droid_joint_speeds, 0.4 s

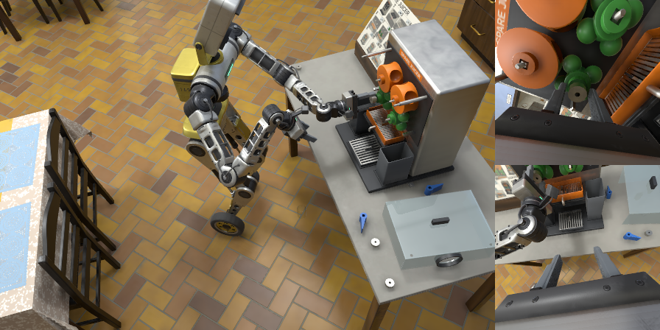R joints 46 42 -14 118 66 -100 9, 480 -214 337, 54 36 -76, 56 -83 0, 60. L joints 59 -11 -56 47 -48 -76 9, 691 48 284, 87 49 -1, 11 -20 -97, 42. Torso joints 407. Base. Camera 668 -1230 1538, -25 55 -80, 96 26 -12

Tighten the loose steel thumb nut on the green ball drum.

[0.00, 0.00, 0.00, 0.00, 0.00, 0.00, 0.00, 0.45, -0.09, -0.05, 0.22, 0.02, -0.19, 0.09, 2.09, 0.61, 0.000, 0.000, 0.000, 0.000]
